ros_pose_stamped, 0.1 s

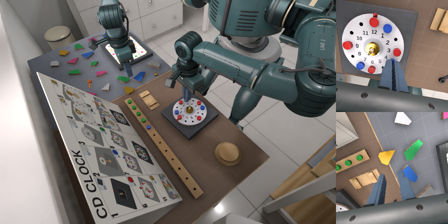R 464 -194 855, -1 0 -100, -34 -94 1, 25. L 383 35 816, 1 0 -100, -17 -99 0, 3. Base. Camera 719 321 1332, -38 -45 -81, -71 70 -6
right_pose: {position: {x: 0.4636, y: -0.1945, z: 0.8552}, orientation: {x: 0.985, y: -0.175, z: -0.003, w: 0.003}}
right_gripper: {position: 0.0252}
left_pose: {position: {x: 0.3835, y: 0.0349, z: 0.8156}, orientation: {x: -0.996, y: 0.086, z: -0.003, w: 0.001}}
left_gripper: {position: 0.0033}
base: {forward: 0.0000, left: 0.0000, turn_left: 0.000}

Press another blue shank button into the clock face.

left_pose: {position: {x: 0.3835, y: 0.0349, z: 0.8096}, orientation: {x: -0.996, y: 0.086, z: -0.003, w: 0.001}}
left_gripper: {position: 0.0067}
